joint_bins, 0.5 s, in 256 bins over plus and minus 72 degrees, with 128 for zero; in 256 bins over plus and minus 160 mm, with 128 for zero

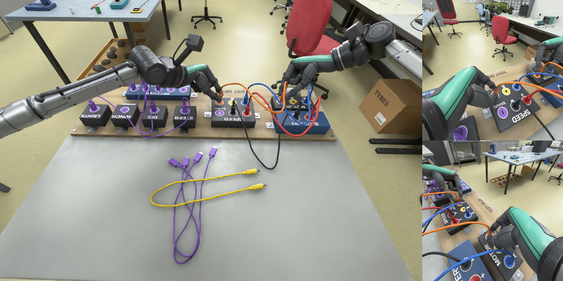R joints 77 46 -58 64 111 -70 -14, 619 -213 66, -30 47 -83, 85 53 0, 0, tips 13 35 125, 16 56 126, 6 45 63, -10 43 56, -22 42 51. L joints 81 37 -76 93 66 -41 62, 607 -19 66, -6 -62 -79, -99 14 -3, 0, tips 14 -37 124, 19 -57 127, 6 -45 63, -10 -43 56, -22 -42 51. Torso joints 198. Base. Head 0 40. Camera 161 0 400, 64 0 -77, 0 -100 0

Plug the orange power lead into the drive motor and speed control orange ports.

128 128 128 127 128 128 127 0 128 128 128 128 128 128 128 128 128 128 128 128 128 128 128 127 128 128 127 128 129 127 0 129 128 128 128 128 128 128 128 128 128 128 128 128 128 128 128 128 128 128 128 128
